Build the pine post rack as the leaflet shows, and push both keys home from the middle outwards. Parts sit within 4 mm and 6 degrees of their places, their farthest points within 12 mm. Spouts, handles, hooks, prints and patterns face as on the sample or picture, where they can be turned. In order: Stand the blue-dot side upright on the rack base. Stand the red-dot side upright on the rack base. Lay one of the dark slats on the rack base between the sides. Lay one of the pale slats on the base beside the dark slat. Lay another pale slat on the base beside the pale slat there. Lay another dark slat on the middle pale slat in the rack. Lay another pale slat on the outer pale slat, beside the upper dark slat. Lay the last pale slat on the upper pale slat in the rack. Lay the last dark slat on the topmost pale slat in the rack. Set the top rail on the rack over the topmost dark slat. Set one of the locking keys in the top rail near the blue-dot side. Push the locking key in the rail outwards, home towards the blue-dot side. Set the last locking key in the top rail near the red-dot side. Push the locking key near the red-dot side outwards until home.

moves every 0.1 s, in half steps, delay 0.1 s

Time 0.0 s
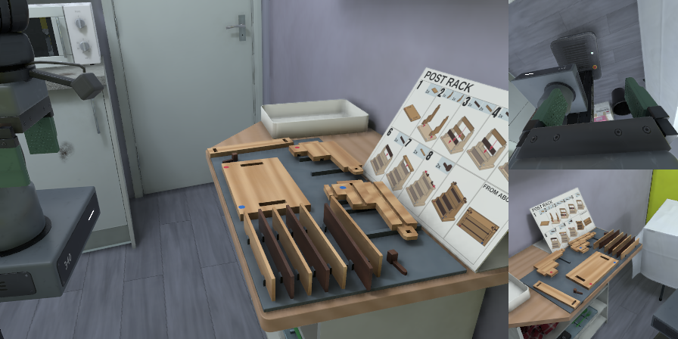C525 R427552368500600500513500401094e365490424

hold
B504500500
B516500500
B531500500
B543500500
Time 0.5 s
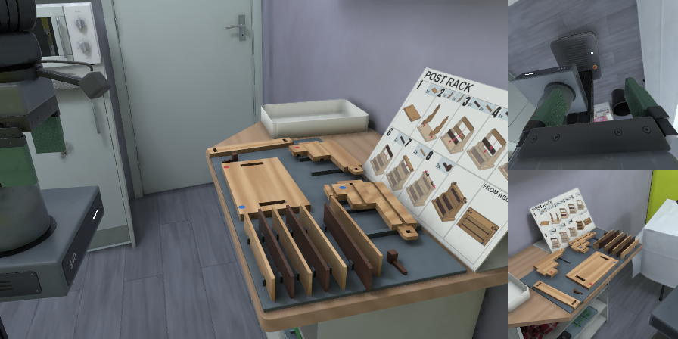C525 R431551368500600500513500401094e368490424

B551500500
B556500501
B556500501
B550500500
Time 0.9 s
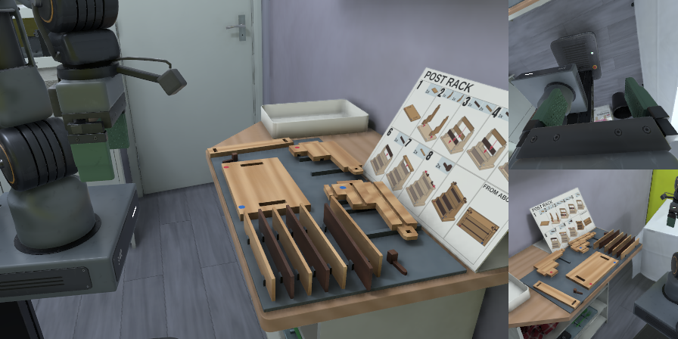C525 R454552371500600500513500401094e389490427

B540500500
B527500500
B513500500
hold
